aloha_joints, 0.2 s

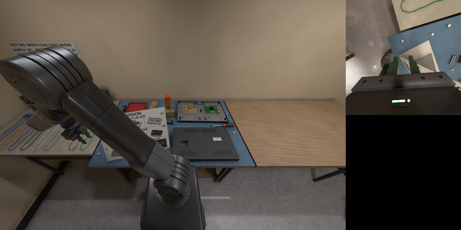R joints -73 43 78 -1 61 -6, 278 495 192, 0 -3 -100, 98 -18 1, 29. Torso joints 513. Base. Head 0 45. Camera -89 3 757, 71 0 -71, 0 -100 0
[-1.279, 0.748, 1.358, -0.010, 1.059, -0.107, 0.26, 0.513, 0.000, 0.000, 0.000, 0.001, 0.785]

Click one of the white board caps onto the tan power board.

[-1.286, 0.829, 1.358, -0.004, 0.962, -0.085, 0.26, 0.513, 0.000, 0.000, 0.000, 0.001, 0.785]
